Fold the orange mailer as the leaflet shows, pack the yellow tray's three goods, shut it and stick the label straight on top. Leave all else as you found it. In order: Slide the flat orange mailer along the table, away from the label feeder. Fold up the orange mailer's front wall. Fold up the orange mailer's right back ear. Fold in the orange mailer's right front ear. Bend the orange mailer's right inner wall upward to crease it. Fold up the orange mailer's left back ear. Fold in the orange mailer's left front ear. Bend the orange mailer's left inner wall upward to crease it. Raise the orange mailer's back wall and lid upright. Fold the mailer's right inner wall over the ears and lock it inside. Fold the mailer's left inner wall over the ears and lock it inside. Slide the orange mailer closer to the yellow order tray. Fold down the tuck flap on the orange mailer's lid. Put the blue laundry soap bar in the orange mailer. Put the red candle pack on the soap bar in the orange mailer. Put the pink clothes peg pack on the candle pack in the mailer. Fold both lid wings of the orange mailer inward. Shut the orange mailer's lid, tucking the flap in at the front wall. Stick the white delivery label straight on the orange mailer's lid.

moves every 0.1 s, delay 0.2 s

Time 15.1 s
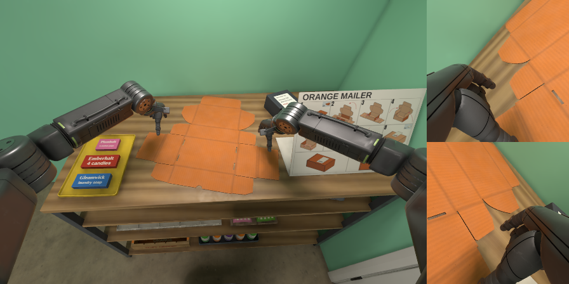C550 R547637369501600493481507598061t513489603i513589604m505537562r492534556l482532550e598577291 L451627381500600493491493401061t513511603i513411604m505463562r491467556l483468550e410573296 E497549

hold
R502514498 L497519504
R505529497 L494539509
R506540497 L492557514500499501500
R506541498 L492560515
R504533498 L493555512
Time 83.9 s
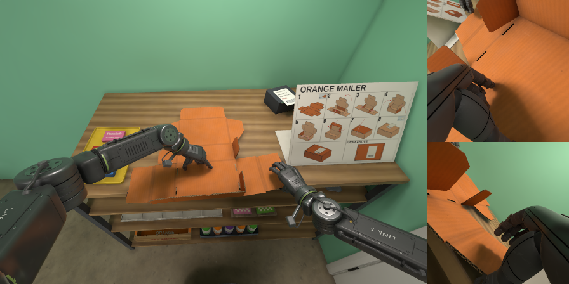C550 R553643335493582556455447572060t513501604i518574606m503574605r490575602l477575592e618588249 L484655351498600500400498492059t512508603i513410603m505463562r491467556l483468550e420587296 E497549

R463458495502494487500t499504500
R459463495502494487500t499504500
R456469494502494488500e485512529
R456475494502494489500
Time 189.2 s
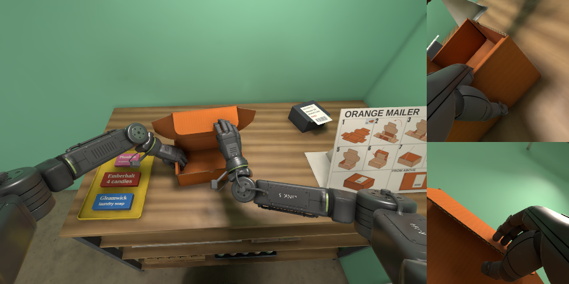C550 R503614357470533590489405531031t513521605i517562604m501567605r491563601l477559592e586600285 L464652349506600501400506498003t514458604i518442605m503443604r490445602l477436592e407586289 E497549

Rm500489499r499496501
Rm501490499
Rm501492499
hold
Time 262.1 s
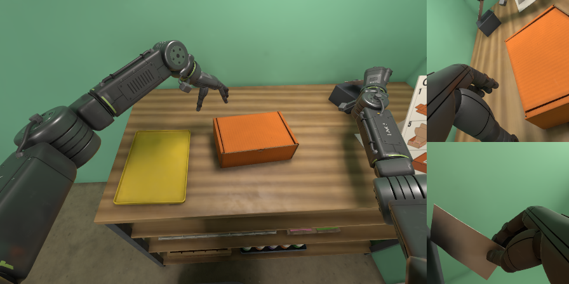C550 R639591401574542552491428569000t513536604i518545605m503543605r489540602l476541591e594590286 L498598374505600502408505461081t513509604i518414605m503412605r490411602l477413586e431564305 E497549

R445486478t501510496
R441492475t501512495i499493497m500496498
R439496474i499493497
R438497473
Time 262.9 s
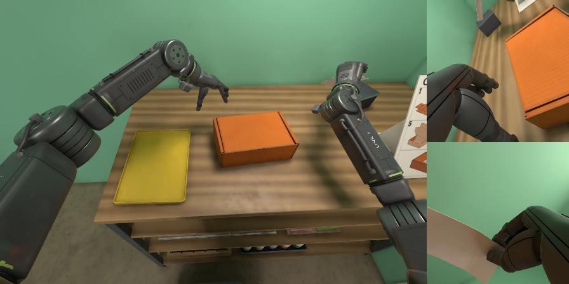C550 R604582387576538553485431571000t513536604i517545605m503543605r489540602l477541591e595600276 L498598374505600502408505461081t513509604i518414605m503412605r490411602l477413586e431564306 E497549

R438497474
R438497474500500500500
R438497474e461523502
R439497474e447529499
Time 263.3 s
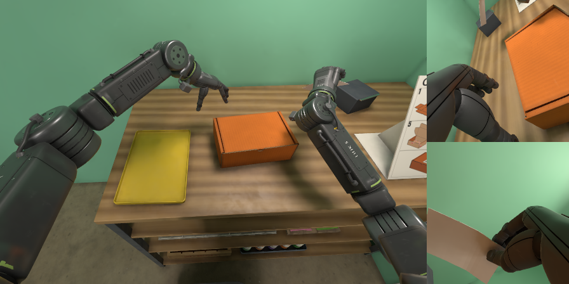C550 R584582379576538553485432572000t513536604i517545605m503543605r489540602l477541591e588605276 L498598374505600502408505461081t513509604i518414605m503412605r490411602l477413586e431564306 E497549

R443499475499501500500e437532495
R447500477499502499500e435528493
R452502479499504498500e443520493
R454503481500504498500t500508497m500496498e449514493
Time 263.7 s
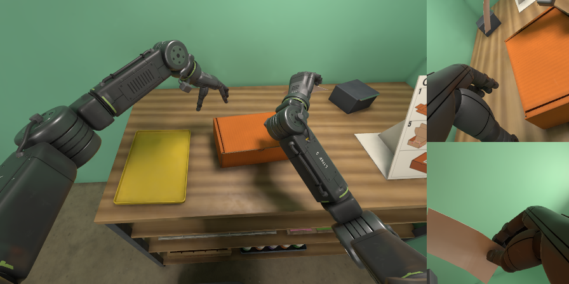C550 R565582372576538552485432572000t513536604i517545605m503543605r489540602l477541591e571615275 L498598374505600502408505461081t513509604i518414605m503412605r490411602l477413586e432564306 E497549

R455504481500504498500t500507497i500494498e456509495
R456505482500504498500t500506498
R455505481499504497500
R456505481499504497500i499495498e462503494
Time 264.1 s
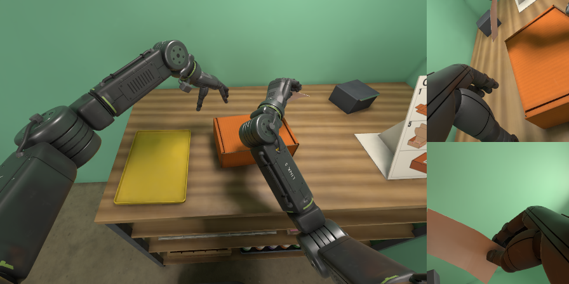C550 R550583365579537549486433573000t513536604i518545605m503543605r489540602l477541591e556619273 L499598374505600502408505461081t513509604i518414605m503412605r490411602l477413586e432564306 E497549

R455504481499504498500e466501496
R458504482499503498500e471498499
R469502487500502499500e482497502
hold
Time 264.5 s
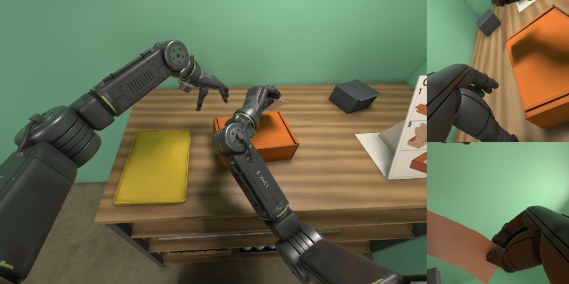C550 R536585360582535545488434574000t513535604i517545605m503543605r489540602l477541591e545620272 L499598374505600502408505461081t513509604i518414605m503412605r490411602l477413586e432564306 E497549

R495500497500501500500
hold
hold
hold
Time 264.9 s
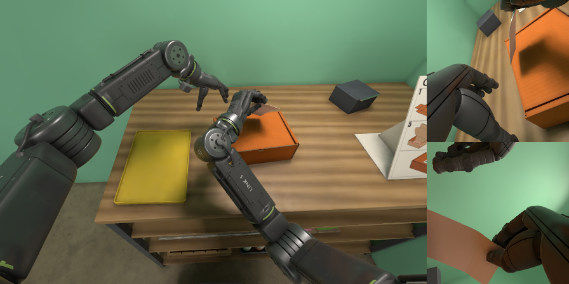C550 R530585357583535544488434575000t513535604i517545605m503543605r489540602l477541591e543619272 L499598374505600502408506461081t513509604i518414605m503412605r490411602l477413586e432564306 E497549

R498502499500498496500 L503500500t499495501i500504500m500505500r500506500l500504502
R496503499500496492500e504504493 L506500501t499490501i500510500m500511500r500511500l500508504
R495505499499494488500e503506489 L509500502t500487501i500509500m500512500r500512500l500508504
R495505499499493487500e505506488 L510500503t500489500i500506499m500512500r500512500l500507503
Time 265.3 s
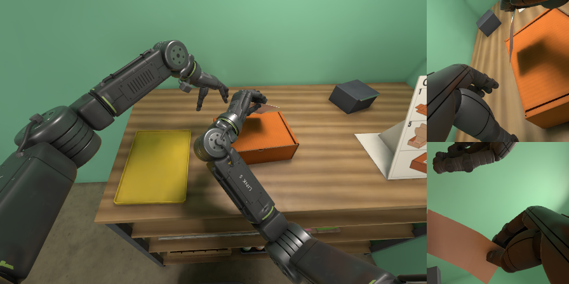C550 R530586357583533544486435575000t513535604i517545605m503543605r489540602l477541591e543619271 L499598374505600502408506461078t513506604i518417606m504415605r490415602l477415587e433564306 E497549

R494505498499493487500 L510500503500501500500t500491499i500507499m500512500r500512500l500510502
R494505498500493487500 L510501503t500491500i500510500m500511500r500511500l500511501
R494505499500494487500 L510501503t500495500i500510500m500505500r500505500l500506500
R495505499499494487500 L510500502t500496500i500505500m500504500r500504500l500505500
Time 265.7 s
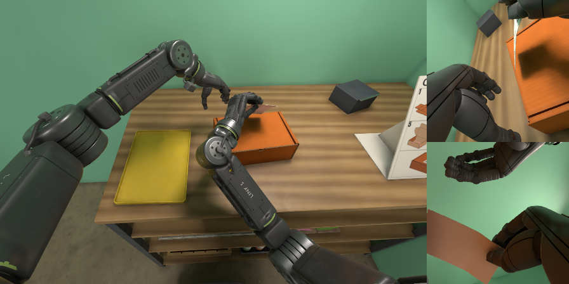C550 R528587357584522550472439574000t513535604i517545605m503543605r489540602l477541591e546621268 L502599375505600501408505461051t513492605i517428606m504431605r490430602l477427592e437564307 E497549

R496504499499496490500t499508497m501497499 L507500501501500500500t500497500i500503500
Lt500497500
R499500499500499498500 Lt500497500i500503500m500501500
Lt500491499i500506499m500503499
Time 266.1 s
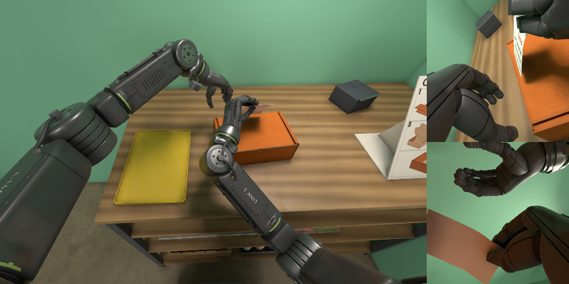C550 R526588358583511555460444572000t512535604i517545605m503543605r489540602l477541591e549622267 L505599376505600502408505462039t513487605i517435606m504436605r490436602l477434592e440564307 E497549

R500499499 Lt500499500i500500499m499500500
Li500498500m500499500
hold
hold
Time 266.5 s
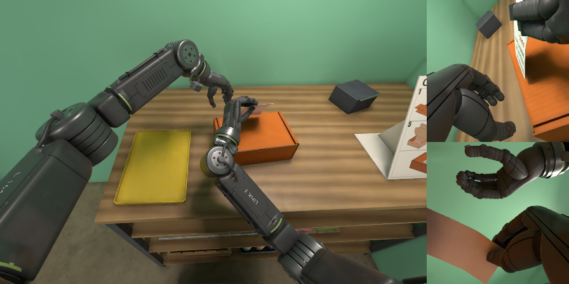C550 R526588358583510555459444572000t512535604i517545605m504543605r489540602l477541591e549622267 L505599377505600502408506462032t513482604i517439605m503437605r490436602l477434592e440564307 E497549

L500498498
hold
hold
hold
hold
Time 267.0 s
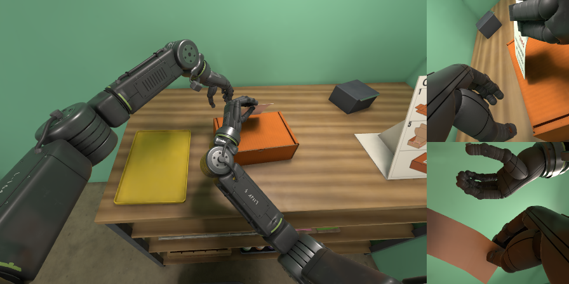C550 R526588358583511555459444572000t512535604i517545605m504543605r489540602l477541591e549622267 L505599376505600502408506462036t513485605i517436605m504436605r490436602l477434592e440564307 E497549

R498500502496500499500
R497501504492501498500 L501499498
R496503504489501497500 L509500497
R497504501488501497500 L518502496500500501500
R499507494488501497500 L525503496
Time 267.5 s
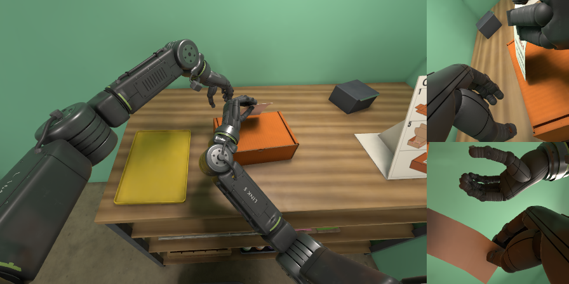C550 R525589359583513554459450576000t512535604i517545605m504543605r489540602l477541591e548622268 L505599376505600502408506462036t513485605i517436605m504436605r490436602l477434592e440564307 E497549

R501509488490501498500 L528503495
R502513484493500499500 L529503494500500501500
R502514482 L529504493
R502517483499500500500 L528505491500500501500e522495501
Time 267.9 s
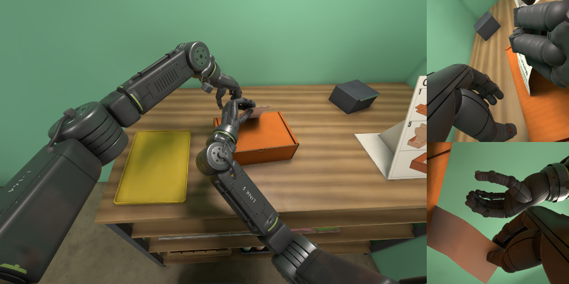C550 R525592356584517551458460582000t512535604i517545605m504543605r489540602l477541591e546622265 L514600375504600502408505462036t513485605i517436605m504436605r490436602l477434592e447563307 E497549

R503518484501500500500 L527506489500500501500e518493501
R502519487502501500500 L525507487500500502500e514493500
R502519489502500500500 L524508485e511493500
R501519491502500500500 L522509483499500501500e511495501
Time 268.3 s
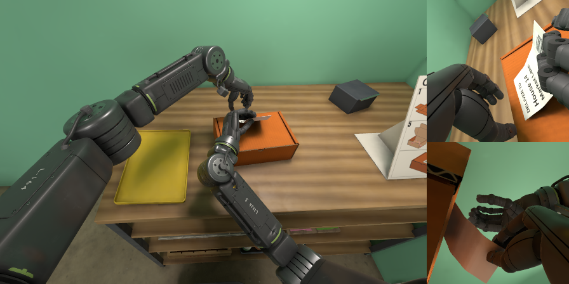C550 R526598351584517552458460582000t512535604i517545605m504543605r489540602l477541591e548625260 L523602373503600502408503462036t513485605i517436605m504436605r490436602l477434592e452561307 E497549

R501518492502500500500t500507498m500496498 L520510484499500501500e510495500
R500512495 L515511488e509499499
R500506497 L508512492
L502513496
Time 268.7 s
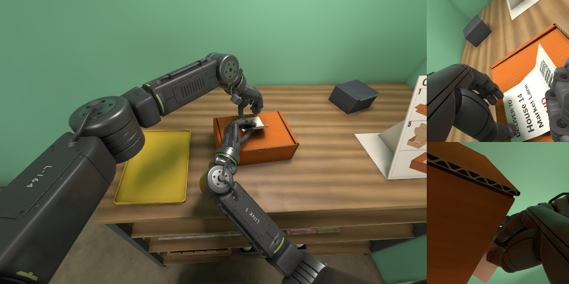C550 R526604349584516552458459581000t512535604i517545605m504543605r489540602l477541591e551626257 L529605368501600501408501462036t513485605i517436605m504436605r490436602l477434592e455560307 E497549

L500513498
L499509499
hold
hold
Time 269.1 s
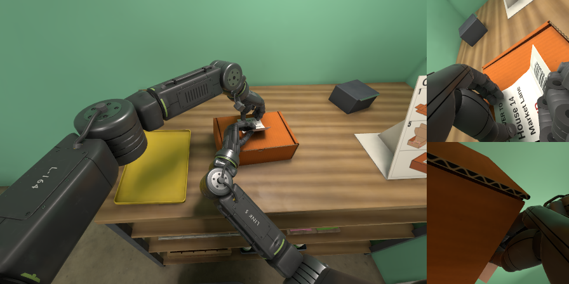C550 R526604349584516552458458581000t512535604i517545605m504543605r489540602l477541591e551626257 L530609367501600500408501462036t513485605i517436605m504436605r490436602l477434592e456561307 E497549

hold
hold
hold
Rt500504499i500498499m500498499
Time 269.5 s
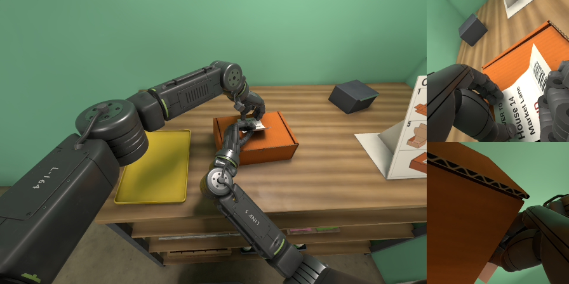C550 R526604349584516552458458581000t513535604i517545605m504543605r489540602l477541591e551626257 L530609368501600501408501462036t513485605i517436605m504436605r490436602l477434592e456562307 E497549

Rt500501500i500499500m500499500 Li500501500
Rt500499500i500501500m500501500r500501500l500501500 Lm500501501
Rt500498500i500502500m500502500r500502500l500502500
Rt500497500i500503500m500503500r500503500l500503500
Rt500497500i500503500m500503500r500504500l500504500
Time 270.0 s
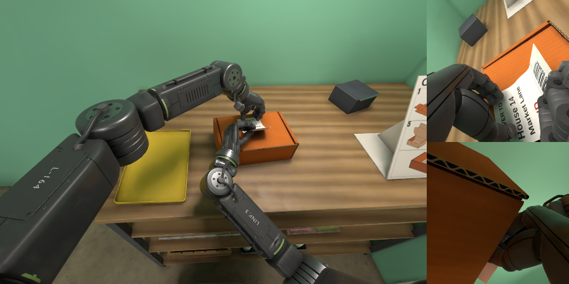C550 R526604349584516552458458581000t513534605i517546605m504544605r489540602l477541591e551626257 L530609368501600501408501462036t513485605i517436605m504436605r490436602l477434592e456562307 E497549

Rt500490500i500508500m500510500r500508500l499512500
Rt500487499i500509500m500511500r500512500l501511500
Rt500487499i500506500l500511500 Li500499500
Rt499489499m500504500r500508500l500507500
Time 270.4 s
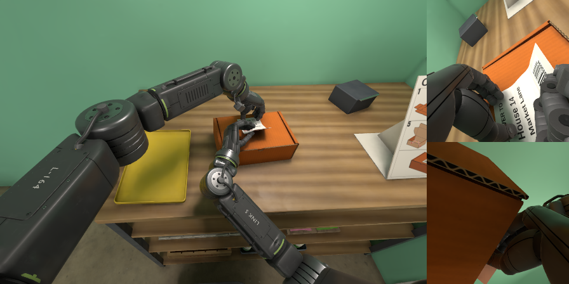C550 R526604349584516552458458581010t513529604i517552605m504550605r489547602l476549592e551626257 L530609368501600501408501462036t513485605i517437605m504437605r490436602l477434592e456562307 E497549

Rt497491500l500504500 Lm499500501
Rt497496500i501501500
Rt499503501 Lt500499499m499499500
Rt500505501 L499504499
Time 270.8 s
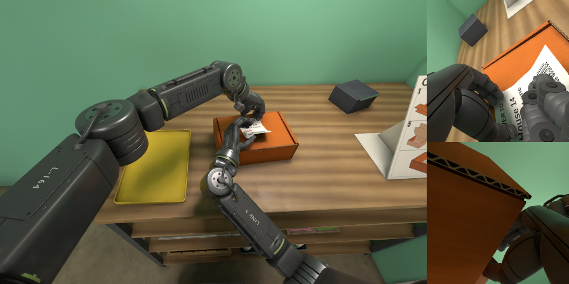C550 R526604349584516552458458581027t513517603i517556605m504557605r489556602l476558591e551626257 L530609368501600501408501462036t513485605i517436605m503437605r490436602l477434592e456562307 E497549

R500499498 Lm500499500
R501497494t500503500
R501495488 Lm500499501
R501493482t500501500 Lt500499501i500501500
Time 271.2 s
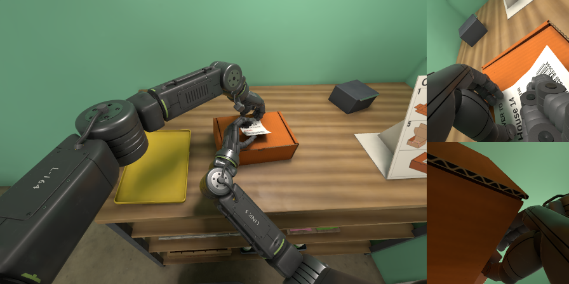C550 R526604349584516552458458581023t513521604i518557605m504557605r489557602l477558591e551626257 L530609368502600501408502462037t512485604i517436605m503437605r490436602l477434592e456562307 E497549

R505489478500499501500
R511484476500497503500
R522479477499494505500e525502485 Lm500499501
R533475480499492507500
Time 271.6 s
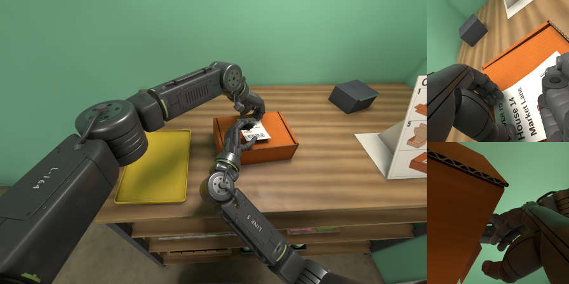C550 R527602344584516552458458580022t513522604i518557605m504557605r489557602l477558591e553627253 L530609368501600501408502462036t512485604i517437605m503437605r490436602l477434592e456562308 E497549

R544475488498490508500e538499484 Lt501500500m500499501
R554477498498490508500e540496483
R561480507498489508500e548491488 L500501499
R564482511498490508500e558484494 L500498500
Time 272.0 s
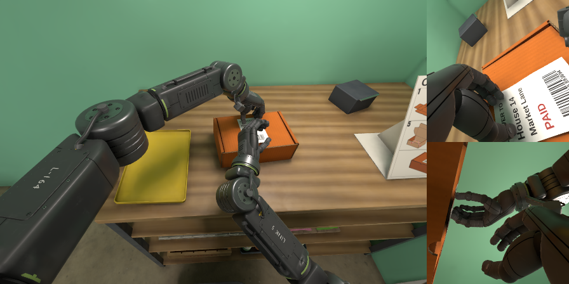C550 R537594338577524560454456577022t513522604i518557605m504557605r489557602l477558591e564627247 L530609368501600501408501462036t512485604i517437605m503437605r490436602l477434592e456562308 E497549

R565483513498489508500 L500494500
R565483513498490508500 L500490500
R565483512497489508500 L500489494
R564482511497490508500 L501492483m500500499
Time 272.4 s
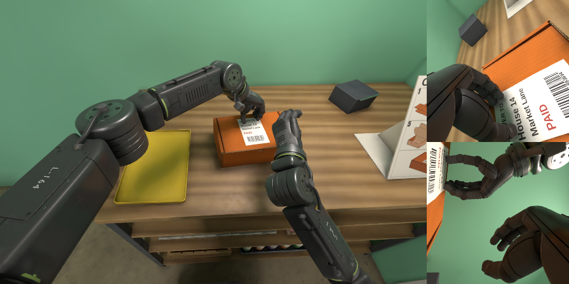C550 R558589342567532567449454573022t513522604i518557605m504557605r489557602l477558591e584620244 L530609368501600500408501462036t513485604i517437605m503436606r490436602l477434592e456561307 E497549

R553484509498491507500 L501496478
R533489506 Lt499500500m500501499
hold
L499500496
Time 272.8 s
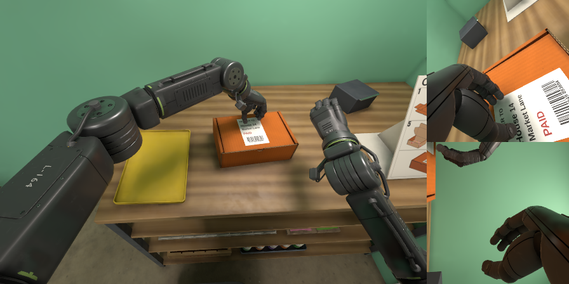C550 R577585346556539573445452568022t513522604i518557605m504557605r489557602l477558591e603608240 L531606364501600501408501462036t513485604i517437605m503436605r490436602l477434592e451560308 E497549

hold
hold
hold
hold
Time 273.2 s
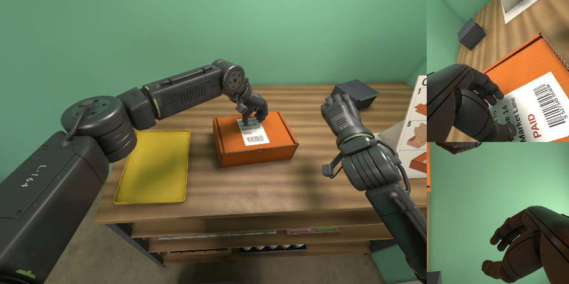C550 R579584347554540574445451567022t513522604i518557605m504557605r489557602l477558591e604607240 L531606362501600500408501462036t512485604i517437605m503436605r490436602l477434592e451560308 E497549

R498499498
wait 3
L497501490
L496505483
L496509483
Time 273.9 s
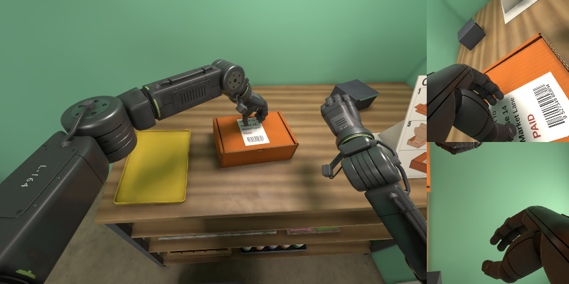C550 R579584346554540574445451567022t513522604i518557605m504557605r489557602l477558591e604607240 L531606362501600500408501462036t512485604i517437605m503436605r490436602l477434592e450560308 E497549

L498512488e494503500
L499510494
L500504497
L499496498t501500500
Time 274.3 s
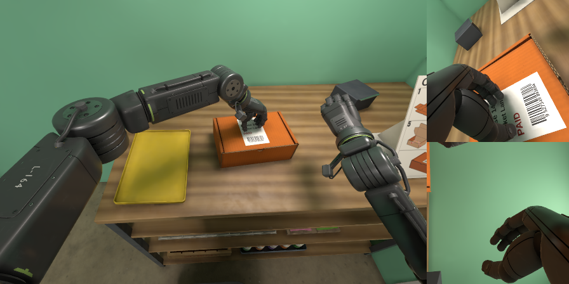C550 R579584346554540574445451567022t513522604i518557605m504557605r489557602l477558591e604607240 L530609358501600501408501462036t512485604i517437605m503437605r490436602l477434592e447561308 E497549

L499489497
L501488488
L502491477
L503499472
